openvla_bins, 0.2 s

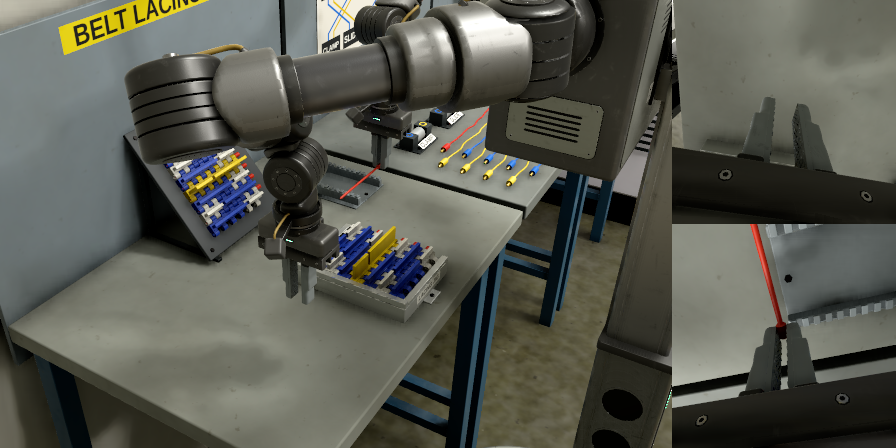R 94 -132 1582, 0 84 54, -85 -29 44, 7. L -54 101 1129, 0 84 54, -85 -29 44, 18. Base. Camera 815, 0 -84 -54

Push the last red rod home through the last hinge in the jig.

148 147 112 128 128 128 1 128 128 128 128 128 128 41 128 128 128
